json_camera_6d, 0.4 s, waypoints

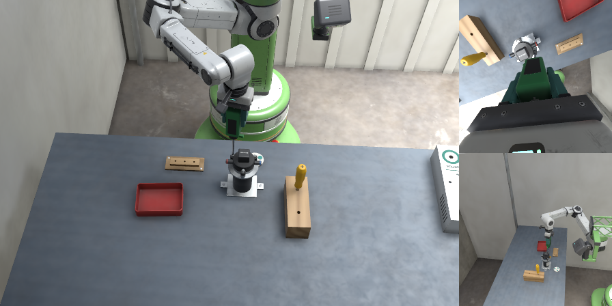R 15 -100 1585, -2 62 78, -96 -22 15, 46. Base. Camera 2344, 2 -62 -78
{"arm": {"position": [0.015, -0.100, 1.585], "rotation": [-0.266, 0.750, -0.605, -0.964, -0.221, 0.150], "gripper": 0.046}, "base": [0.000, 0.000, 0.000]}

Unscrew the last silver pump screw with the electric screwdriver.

{"arm": {"position": [0.014, -0.096, 1.589], "rotation": [-0.264, 0.752, -0.604, -0.964, -0.217, 0.152], "gripper": 0.037}, "base": [0.000, 0.000, 0.000]}
